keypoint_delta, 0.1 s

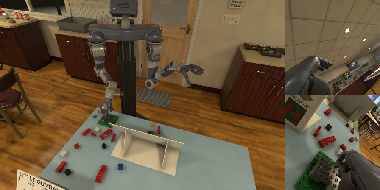R -243 908 904, 0 100 0, -32 0 -95, 30, tips 16 16 107, 16 78 108, 6 44 74, -10 40 66, -22 39 59. L 319 507 813, 33 38 -87, -13 93 35, 96, tips 15 12 123, 21 -106 124, 4 -106 125, -13 -107 122, -28 -104 102. Base. Camera 955, 2 61 79, 100 -3 0

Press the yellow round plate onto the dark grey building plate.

R501499500498501496501501504t500501500i500498500m499500500r500500500l501500500 L500500500 B500500500
